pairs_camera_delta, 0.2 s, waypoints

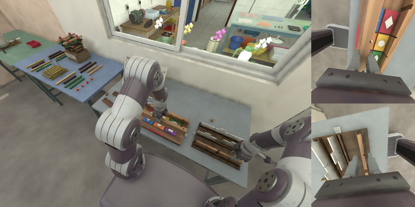R 466 309 705, 0 62 78, -47 69 -55, 30. L 25 99 781, 1 62 78, 47 -69 55, 24. Base. Camera 836, 0 -62 -78

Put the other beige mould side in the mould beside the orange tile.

R: position x=+0 y=+0 z=+0 | L: position x=-13 y=+11 z=+7 rotation rx=-0.1 ry=-0.4 rz=+0.3 grip=-23 | base forward=+0 left=+0 turn_left=+0.0
